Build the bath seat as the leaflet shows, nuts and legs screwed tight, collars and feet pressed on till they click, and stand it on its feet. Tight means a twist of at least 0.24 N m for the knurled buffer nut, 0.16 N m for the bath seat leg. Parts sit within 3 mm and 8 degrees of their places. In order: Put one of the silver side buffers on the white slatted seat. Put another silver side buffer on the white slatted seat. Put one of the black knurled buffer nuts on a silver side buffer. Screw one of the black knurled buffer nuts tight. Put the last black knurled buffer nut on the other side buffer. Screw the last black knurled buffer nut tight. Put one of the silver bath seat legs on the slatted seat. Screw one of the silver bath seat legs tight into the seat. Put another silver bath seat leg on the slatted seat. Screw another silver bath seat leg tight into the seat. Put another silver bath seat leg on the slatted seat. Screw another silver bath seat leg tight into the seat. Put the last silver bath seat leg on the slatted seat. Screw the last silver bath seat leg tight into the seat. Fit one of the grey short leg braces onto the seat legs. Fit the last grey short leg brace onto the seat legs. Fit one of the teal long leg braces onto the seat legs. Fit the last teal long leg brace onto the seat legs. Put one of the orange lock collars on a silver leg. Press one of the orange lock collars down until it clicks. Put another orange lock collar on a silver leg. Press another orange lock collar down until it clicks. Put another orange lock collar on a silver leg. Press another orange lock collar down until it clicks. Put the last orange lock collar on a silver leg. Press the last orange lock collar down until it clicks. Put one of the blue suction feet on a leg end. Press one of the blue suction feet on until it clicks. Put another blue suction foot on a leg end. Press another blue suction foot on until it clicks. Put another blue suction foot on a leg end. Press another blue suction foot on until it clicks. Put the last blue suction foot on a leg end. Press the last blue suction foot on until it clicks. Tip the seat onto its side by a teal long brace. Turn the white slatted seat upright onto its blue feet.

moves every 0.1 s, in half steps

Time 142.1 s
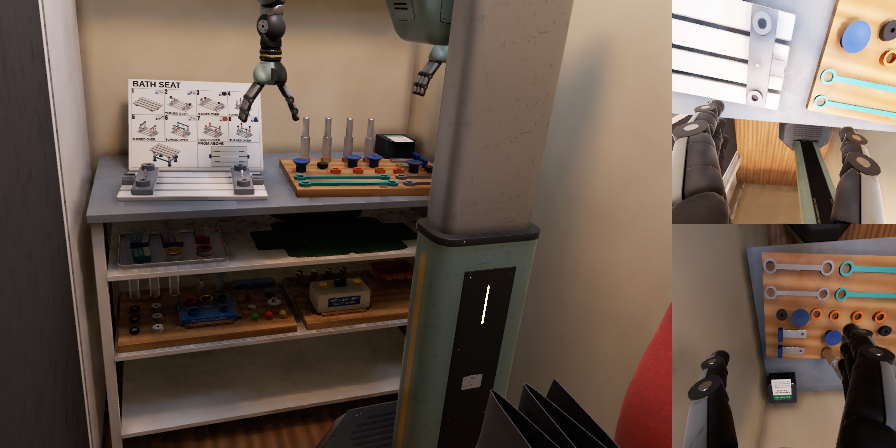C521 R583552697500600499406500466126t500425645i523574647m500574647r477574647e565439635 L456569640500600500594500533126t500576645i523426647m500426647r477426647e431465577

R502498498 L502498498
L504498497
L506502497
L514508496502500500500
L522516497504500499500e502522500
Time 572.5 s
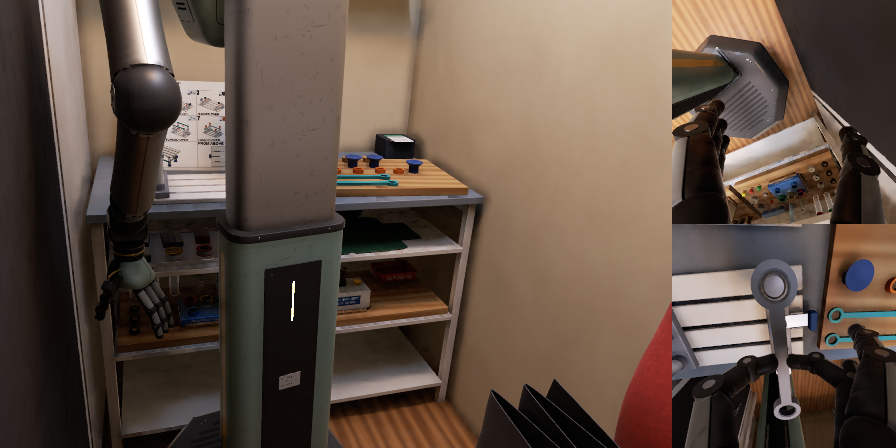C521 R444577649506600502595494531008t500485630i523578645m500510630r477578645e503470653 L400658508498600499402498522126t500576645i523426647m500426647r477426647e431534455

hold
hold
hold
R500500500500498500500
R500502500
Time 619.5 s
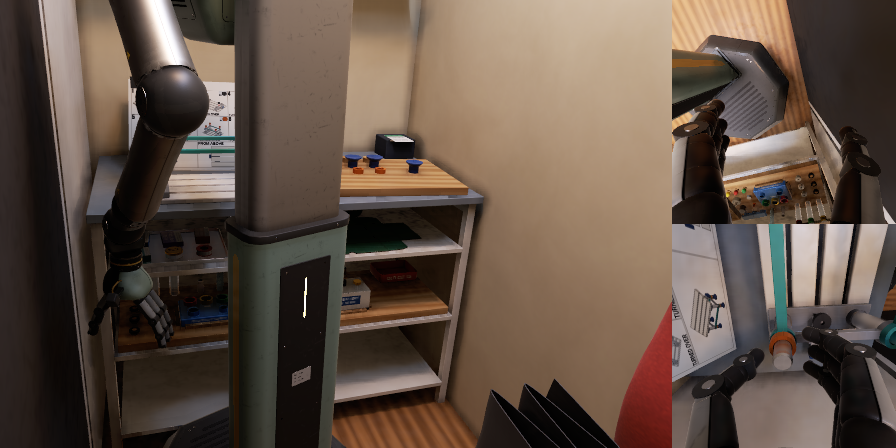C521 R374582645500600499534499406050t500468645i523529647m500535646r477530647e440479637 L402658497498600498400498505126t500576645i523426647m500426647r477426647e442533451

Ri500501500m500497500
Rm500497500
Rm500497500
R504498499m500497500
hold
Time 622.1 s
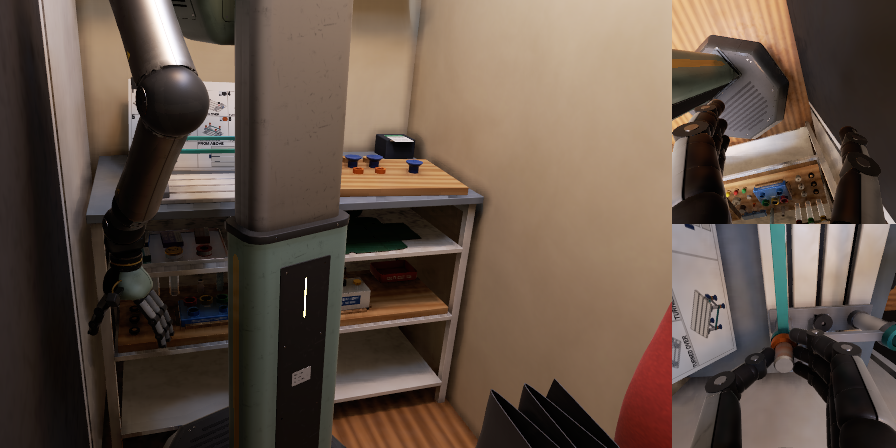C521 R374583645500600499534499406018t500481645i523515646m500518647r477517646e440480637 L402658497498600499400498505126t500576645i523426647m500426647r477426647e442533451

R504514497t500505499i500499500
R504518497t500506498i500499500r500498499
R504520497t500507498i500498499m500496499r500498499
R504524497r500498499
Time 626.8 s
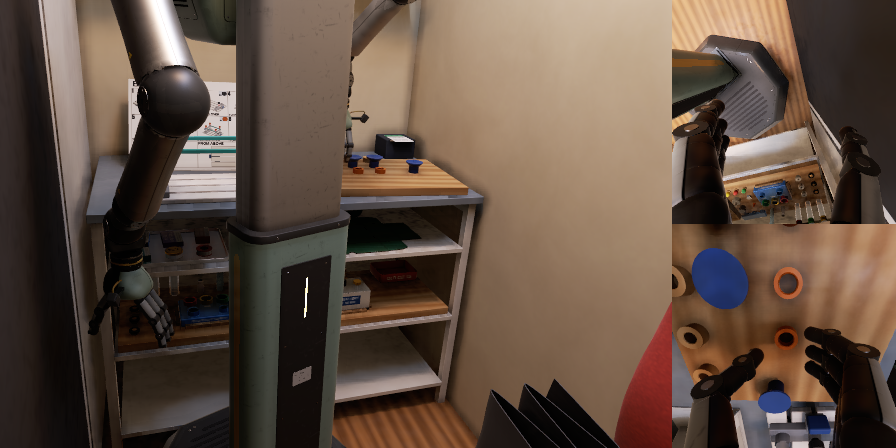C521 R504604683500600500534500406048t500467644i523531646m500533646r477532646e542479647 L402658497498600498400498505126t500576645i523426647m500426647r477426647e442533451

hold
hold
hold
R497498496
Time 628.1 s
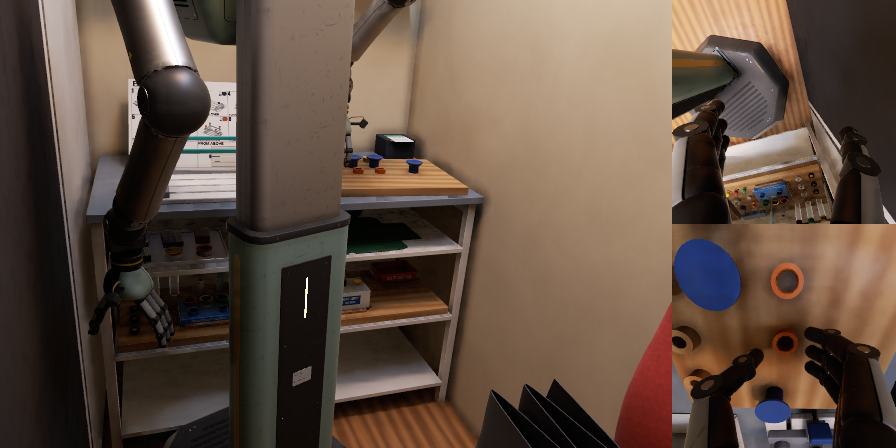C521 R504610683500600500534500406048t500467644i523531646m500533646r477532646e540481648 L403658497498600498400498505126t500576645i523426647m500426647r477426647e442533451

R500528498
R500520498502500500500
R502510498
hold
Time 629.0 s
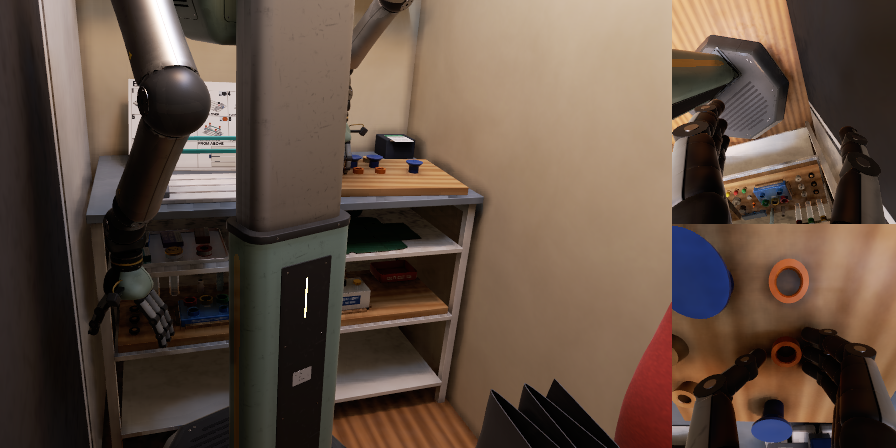C521 R504615683500600500534500406038t500472644i523526646m500528646r477527646e537484649 L402658497498600498400498505126t500576645i523426647m500426647r477426647e442533451

Rt500511500i500489500m500489500r500488500
Rt500511500i500489500m500489500r500489500
Rt500502500i500501500m500499500r500500499
Rt500510496i500499499m500495498r500499499
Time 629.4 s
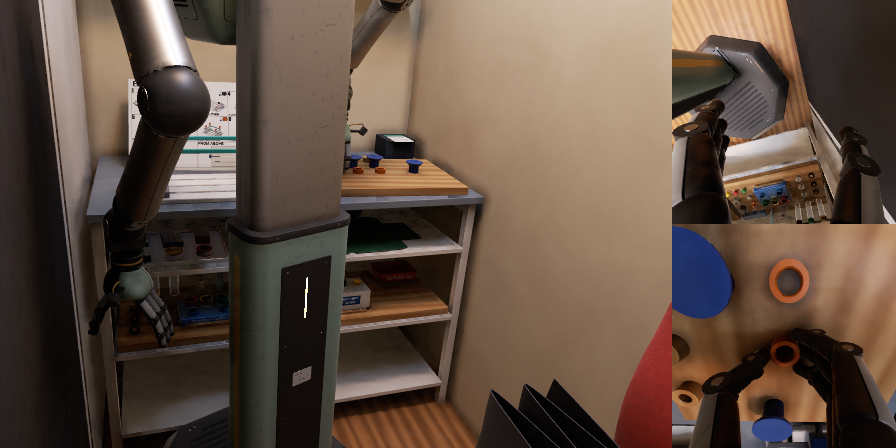C521 R504615683500600500534500406031t500476646i523518646m500525648r477518646e537484649 L402658497498600498400498505126t500576645i523426647m500426647r477426647e442533451

R499498496t500517492i500497497m500490496r500497497
Rt500519492i500494497m500488496r500494498
R500496498t500518493i500492498m500483495r500492498
R500484498t500515495m500480494
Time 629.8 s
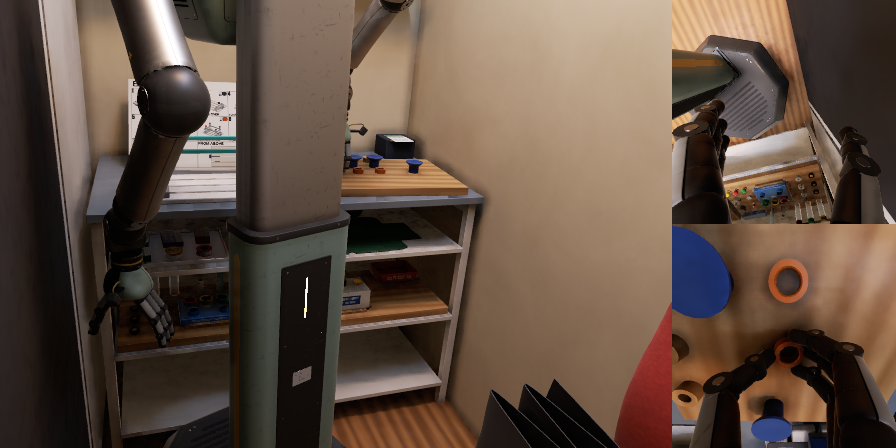C521 R504614683500600500534500406028t500482643i523513644m500528647r477513644e537484649 L402658497498600498400498505126t500576645i523426647m500426647r477426647e442533451

R500472498m500477493r500495499
R500470498t500515495i500496499m500475493
R499474496t500515494
R498482498
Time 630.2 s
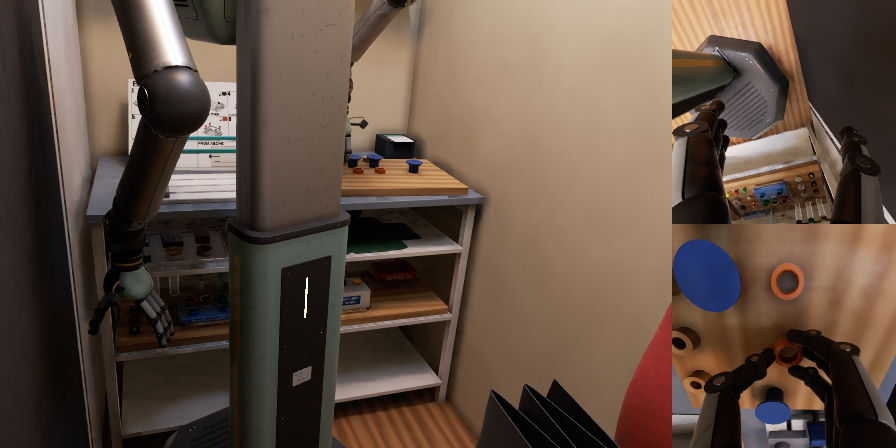C521 R504609683500600500534500406028t500482644i523511644m500528648r477511644e540481648 L403658497498600498400498505126t500576645i523426647m500426647r477426647e442533451

hold
hold
hold
R493478491
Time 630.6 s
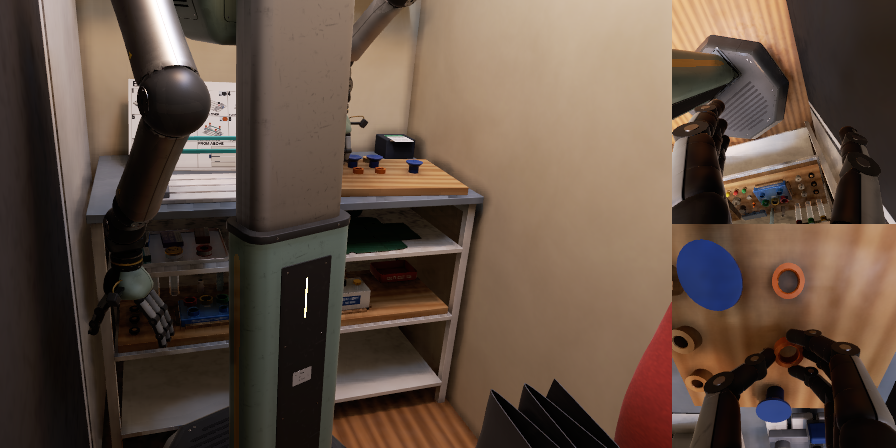C521 R504608683500600500534500406028t500482644i523511644m500528648r477511644e540481648 L402658497498600498400498505126t500576645i523426647m500426647r477426647e442533451

R477458483
R451446469498498498500
R424446453
R404452442498496498500e474486516
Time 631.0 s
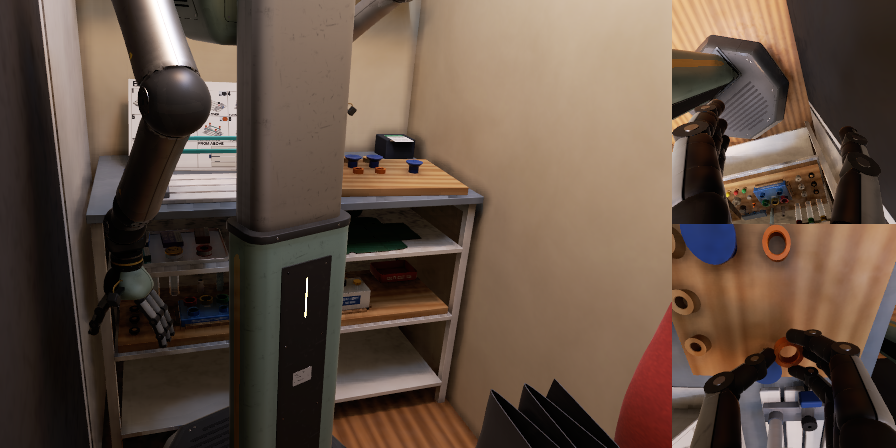C521 R491597675500600499535499406028t500482644i523511644m500528648r477511644e541478648 L403658497498600498400498505126t500576645i523426647m500426647r477426647e442533451

R393456436e461490522
R393462434498496500500t500516494m500475492r500499500e447494526
R393466434498494500500e432494531
R393468434498494498500
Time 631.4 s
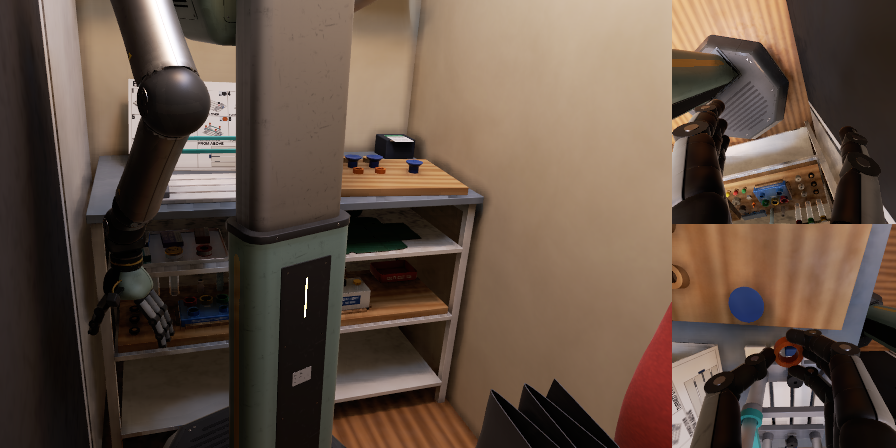C521 R468589661501600498539498408028t500482644i523511644m500528648r477511644e530476653 L402658497498600498400498505126t500576645i523426647m500426647r477426647e442533451

R388466432498496498500
R388466432498496500500
R392468432498496500500
R390466430498496500500
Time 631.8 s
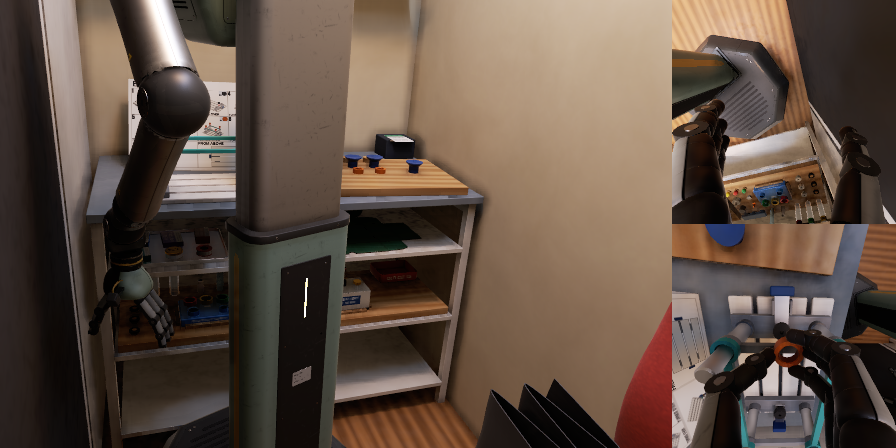C521 R444582646501600497541496409028t500482644i523511644m500528648r477511644e510476659 L402658497498600498400498505126t500576645i523426647m500426647r477426647e443533451

R390466430498496500500e382494506
R393468434498494498500e380490498
R393468434e383492490
R392468432498496500500e384484481
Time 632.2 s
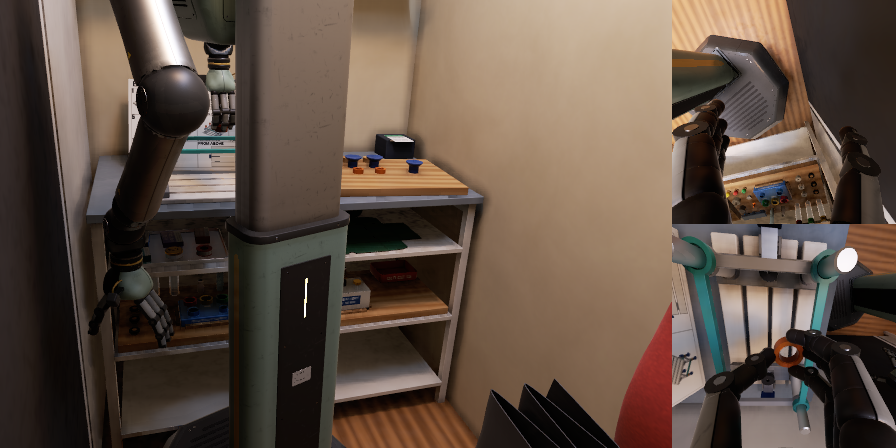C521 R420575631503600495544495411028t500482644i523511644m500528648r477511644e484474658 L402658497498600498400498505126t500576645i523426647m500426647r477426647e442533451

R395468433498496500500e380466472
R393468434498494500500e381462462
R393474434e385466451
R397484435500496500500e392484444
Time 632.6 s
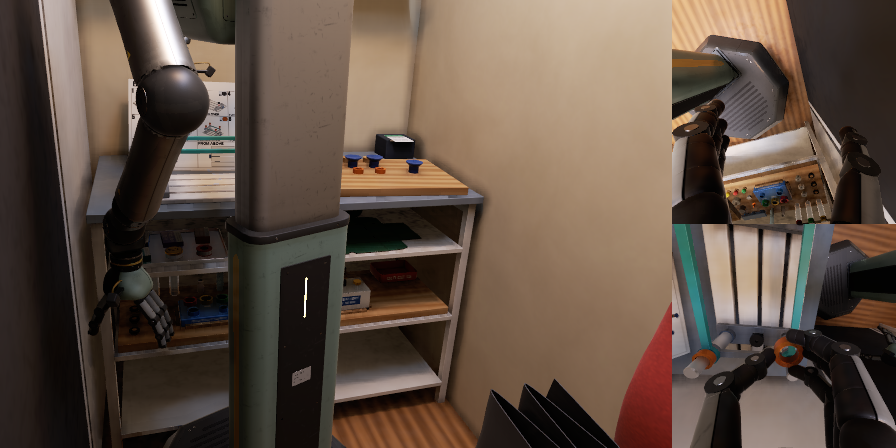C521 R397570616503600494547494412028t500482644i523511644m500528648r477511644e458467649 L402658497498600498400498505126t500576645i523426647m500426647r477426647e442533451

R415494446500496500500e415498448
R439508461t500515494m500474491e441512460
R468522479e466520477
R488516490
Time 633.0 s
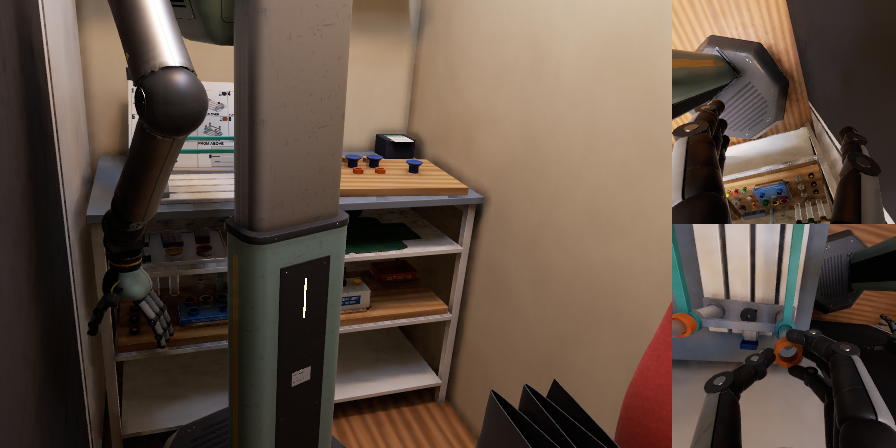C521 R385572609504600494549493413028t500482644i523511644m500527647r477511644e444469640 L402658497498600499400498505126t500576645i523426647m500426647r477426647e442533451

R500504498500498502500
hold
hold
hold
hold
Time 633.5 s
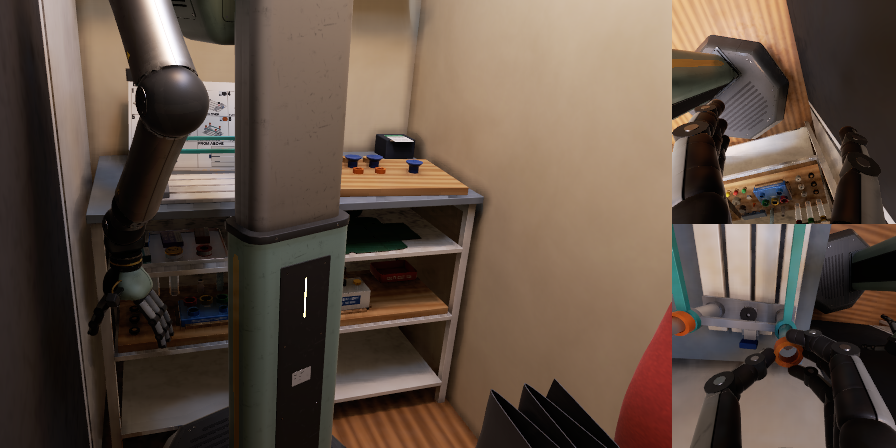C521 R385572609503600494549493413028t500482644i523511644m500527647r477511644e443469640 L402658497498600499400498505126t500576645i523426647m500426647r477426647e442533451

hold
R504500501
hold
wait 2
R504500497
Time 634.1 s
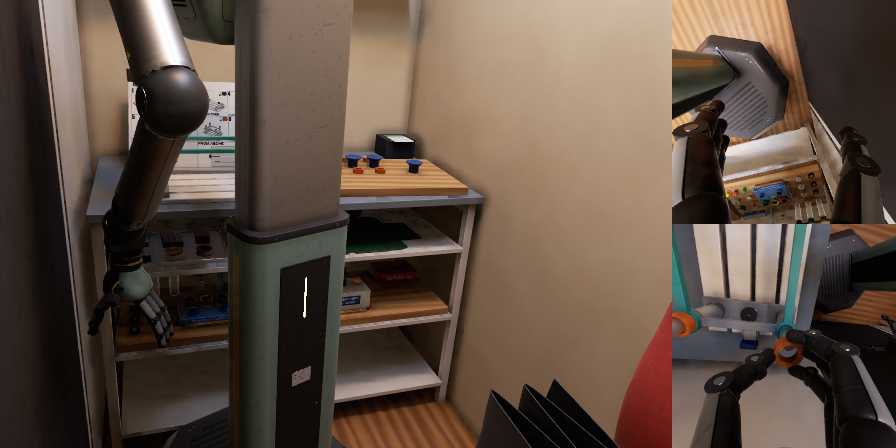C521 R385573609503600494549493413028t500482644i523511644m500527647r477511644e443469640 L402658497498600499400498505126t500576645i523426647m500426647r477426647e442533451

R504504497498500500500
R506508497i500497499m500474490r500500501
R506510497
R504510497
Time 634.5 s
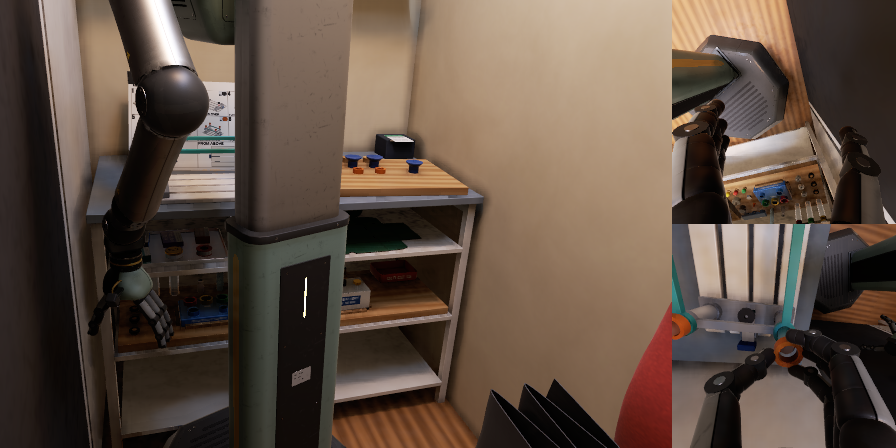C521 R386574608503600493549493413028t500482644i523511644m500527647r477511645e444470640 L402658497498600499400498505126t500576645i523426647m500426647r477426647e442533451

R502510500
R502510500
R502510498
R504510499
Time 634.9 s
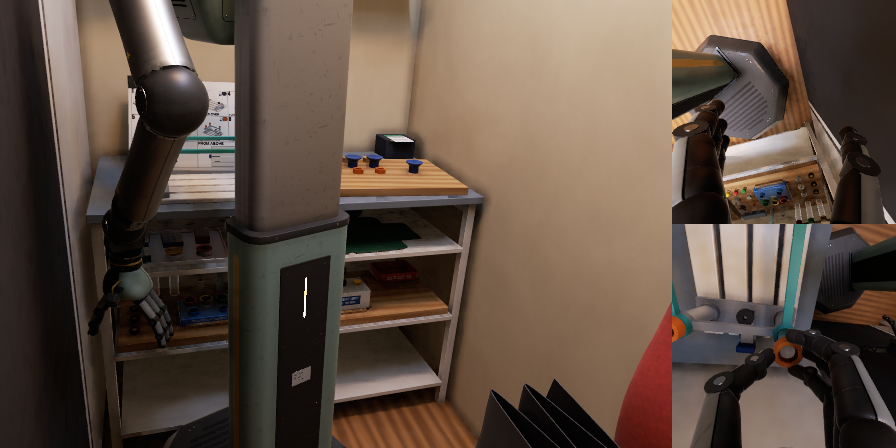C521 R385577608503600493549493413028t500481644i523511644m500527647r477510645e443472640 L402658497498600499400498505126t500576645i523426647m500426647r477426647e442533451

R504508499
R502510500
R502510500
R504510499
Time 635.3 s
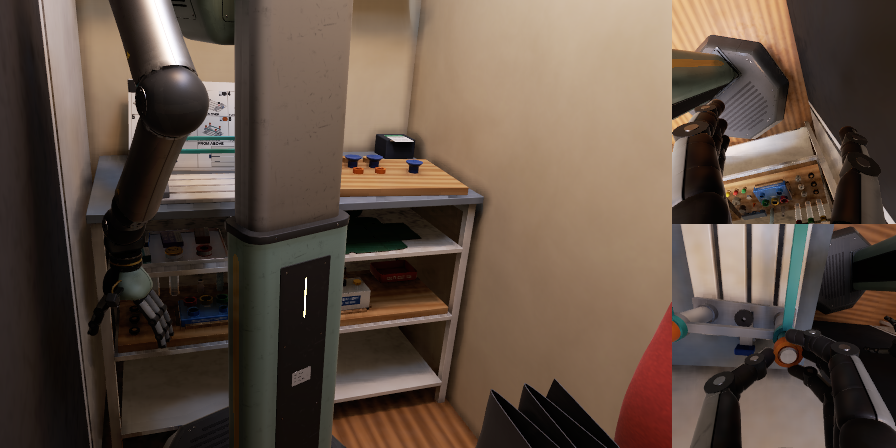C521 R385579608503600493549493413028t500481644i523511644m500527647r477510645e443474640 L402658497498600499400498505126t500576645i523426647m500426647r477426647e442533451

R504510499
R502510500
R502510500
R504510499
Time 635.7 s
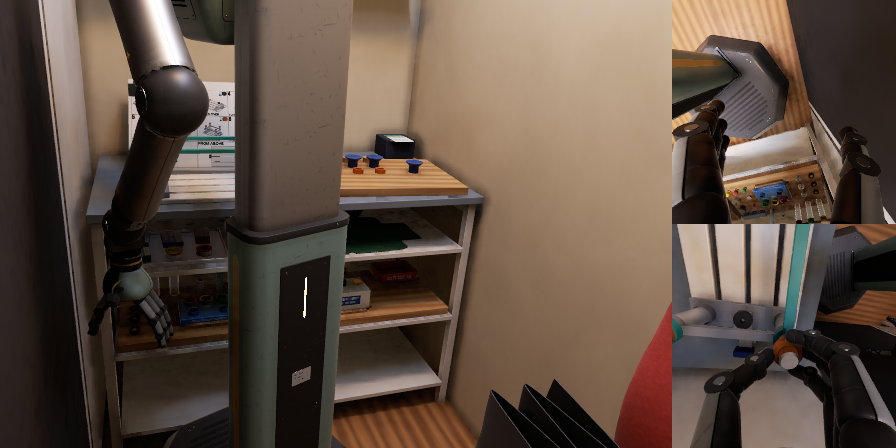C521 R385582608503600493549493413028t500481644i523511644m500527647r477510645e443475639 L402658497498600499400498505126t500576645i523426647m500426647r477426647e442533451

R504510499
R502510500
R502510500
R504510497
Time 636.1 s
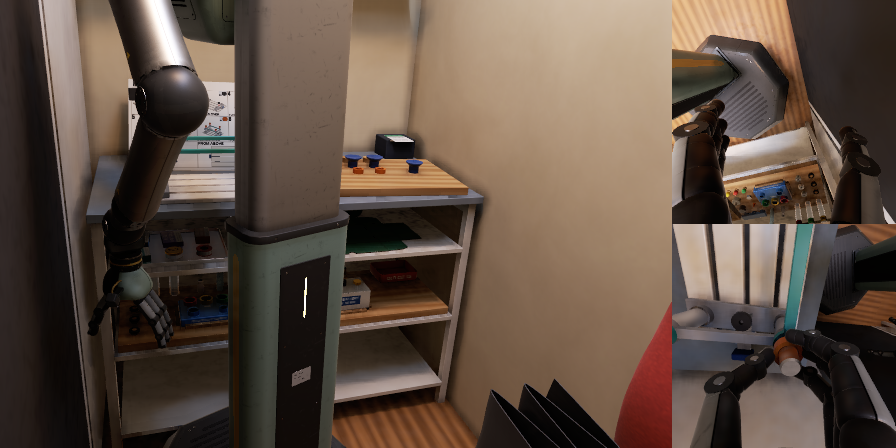C521 R385584608503600493549493413028t500481644i523511644m500527647r477510645e442477639 L402658497498600499400498505126t500576645i523426647m500426647r477426647e442533451

R504510497
hold
R504502499
hold
hold
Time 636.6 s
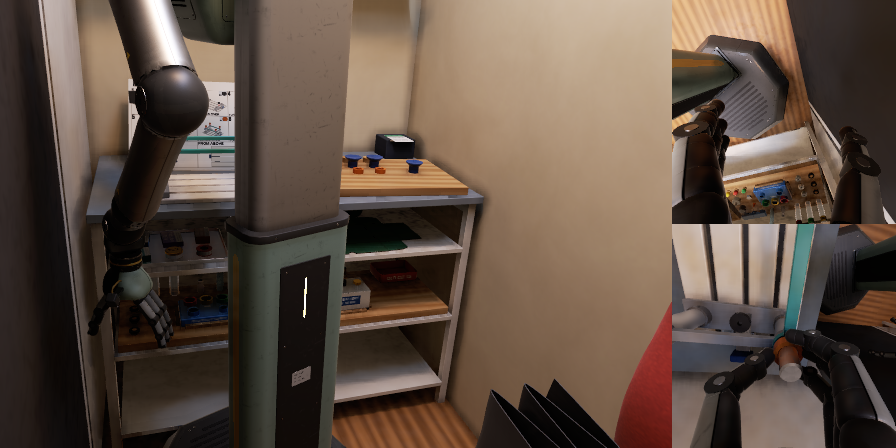C521 R386586608503600493549493413028t500481644i523511644m500527647r477510645e442478639 L402658497498600499400498505126t500576645i523426647m500426647r477426647e442533451

Rt500511496i500499499m500481494r500500499
R502498500t500503499i500499500m500494499r500500499
R502496500t500499500i500501500m500501500r500501500
hold
R502496500i500501500m500501500r500502501
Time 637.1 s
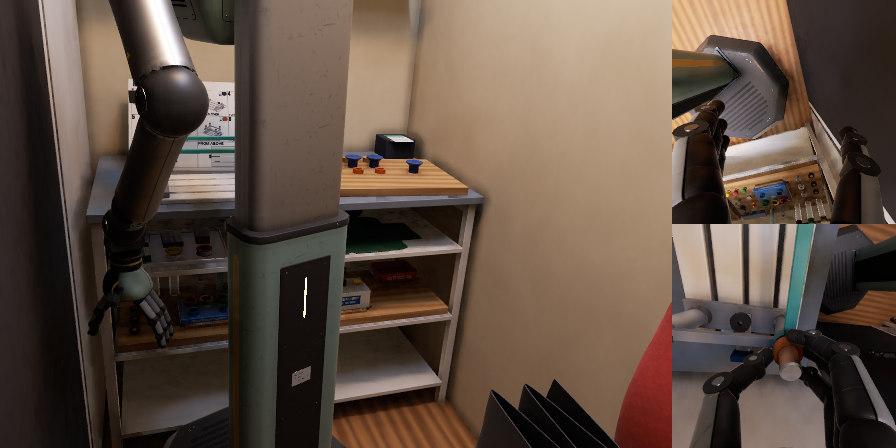C521 R385586608503600493549493413032t500479644i523511644m500529647r477511644e442478639 L402658497498600499400498505126t500576645i523426647m500426647r477426647e442533451

R504494497t500499500i500502500
R505488495504500501500t500497500i500504500m500503500r500505501
R505484493507500505500t500492500i500513501m500506499r500513501
R507482491509500505500t500488500i500516502m500507499r500519501
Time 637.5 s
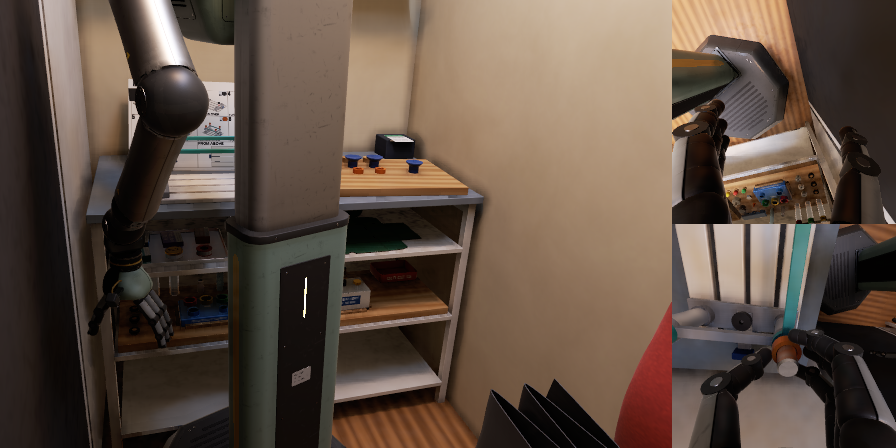C521 R386584608502600496549496413037t500476645i523516644m500531647r477515645e443476639 L402658497498600499400498505126t500576645i523426647m500426647r477426647e442533451

R507482493509500503500t500488500m500504499r500518501
R503488495504500501500t500494500m500501500r500510501
Rt500499500i500504501m500499500r500503501
R502500500m500498500
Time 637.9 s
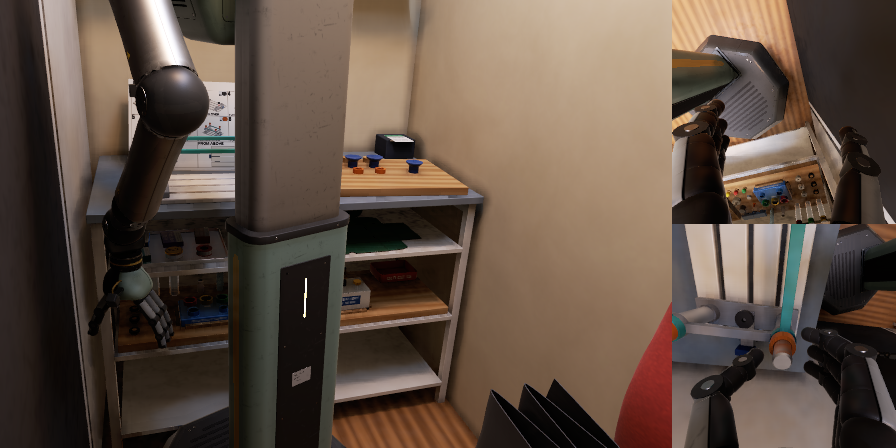C521 R386581607500600500549500413050t500467645i523528646m500535646r477531647e442475639 L402658497498600499400498505126t500576645i523426647m500426647r477426647e442533451

Rm500497500r500499500
Rm500496500
hold
Rt500503500i500497500r500496500
Rt500506500i500493500m500495500r500493500
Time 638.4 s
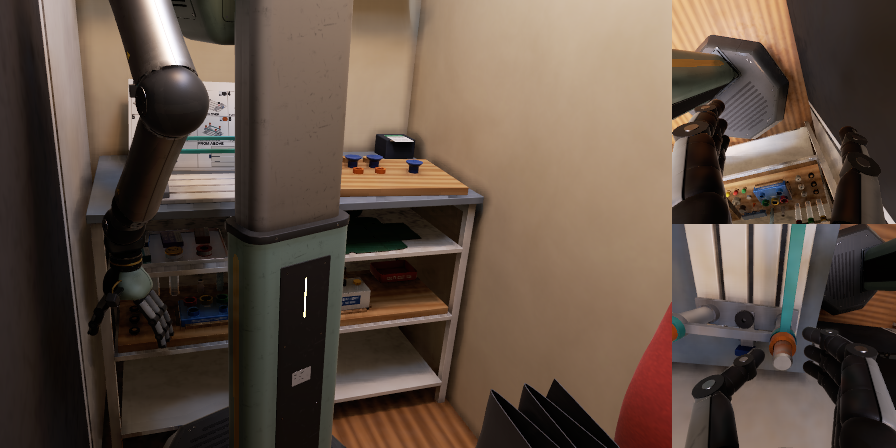C521 R386582607500600500549499413045t500468645i523529647m500531647r477529647e442475639 L402658497498600499400498505126t500576645i523426647m500426647r477426647e442533451

Rt500509500i500490500m500492500r500490500
Rt500511500i500489500m500489500r500489500
Rt500509500i500495500m500489500r500495500
Rt500504500i500496500m500495500r500495500
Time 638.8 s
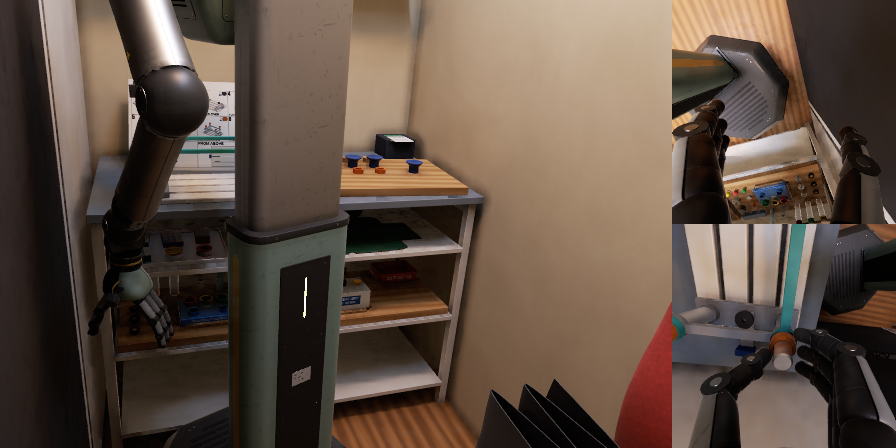C521 R386582607500600500549499413025t500478645i523519647m500521647r477519647e442475639 L402658497498600499400498505126t500576645i523426647m500426647r477426647e442533451

Rt500504500i500498500m500495500
Rt500502499m500500499
Rt500505498i500497499m500499499r500498499
Rt500507498i500497499m500498499r500497499
